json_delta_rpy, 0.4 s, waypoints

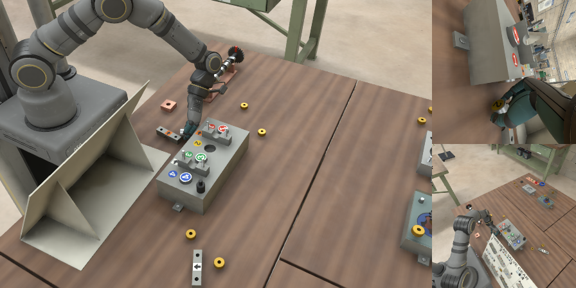R 378 187 870, -35 -18 -92, 45 -89 0, 17, tips 13 18 105, 12 58 106, 5 36 63. Base. Camera 836 -501 1635, -33 63 -70, 88 47 0

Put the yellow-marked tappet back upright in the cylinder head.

{"arm": {"grip": 0.01, "thumb": {"thumb_x": 1.0, "thumb_y": 8.8, "thumb_z": -1.9}, "index": {"index_x": 2.0, "index_y": -10.4, "index_z": -3.1}, "middle": {"middle_x": 0.0, "middle_y": 0.0, "middle_z": -3.0}}, "base": {"forward": 0.1, "left": -0.2, "turn_left": 0.0}}
